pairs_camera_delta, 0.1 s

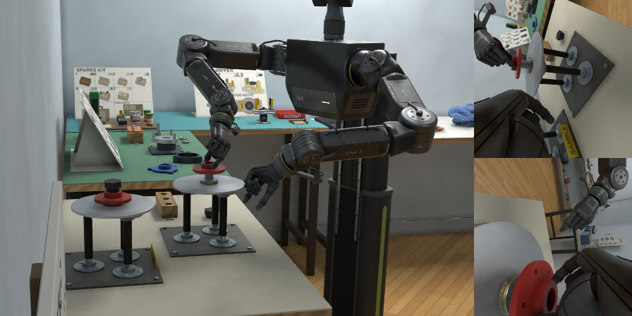R -76 16 1894, -52 85 -8, 46 20 -87, 24, tips 12 14 104, 13 63 105, 5 38 53, -9 35 47, -18 35 43. L 39 111 1679, -53 84 -8, 45 20 -87, 36, tips 12 -6 104, 13 -72 105, 5 -37 62, -8 -34 56, -18 -33 50. Base. Camera 649, 2 -98 -21

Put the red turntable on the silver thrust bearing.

R: position x=+0 y=+5 z=+2 grip=-15 thumb thumb_x=+2 thumb_y=+23 thumb_z=-5 index index_x=+3 index_y=-23 index_z=-6 middle middle_x=+0 middle_y=+0 middle_z=+0 ring ring_x=+0 ring_y=+0 ring_z=+0 little little_x=+0 little_y=+0 little_z=+0 | L: position x=+0 y=+0 z=+0 grip=-1 thumb thumb_x=+0 thumb_y=+0 thumb_z=+0 index index_x=+0 index_y=+0 index_z=+0 middle middle_x=+0 middle_y=+0 middle_z=+0 ring ring_x=+0 ring_y=+0 ring_z=-1 little little_x=+0 little_y=+0 little_z=+0 | base forward=+0 left=+0 turn_left=+0.0
